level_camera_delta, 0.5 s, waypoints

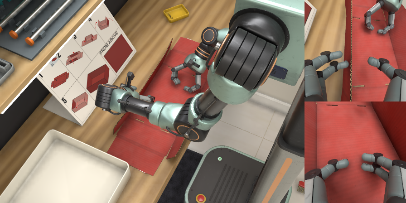R 49 1192 882, -54 71 -45, -77 -19 62, 25, tips 0 -22 129, 12 21 130, -12 20 130. L -98 1127 807, 42 73 54, 85 -11 -51, 46, tips 0 35 133, 12 -34 134, -12 -21 134. Base. Camera 1202, -4 82 56, 100 5 0

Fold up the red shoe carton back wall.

R493487494499495499515t500495502i500500501m500514508 L547468444504482520506t500500500i500500500m500488500 B500500500
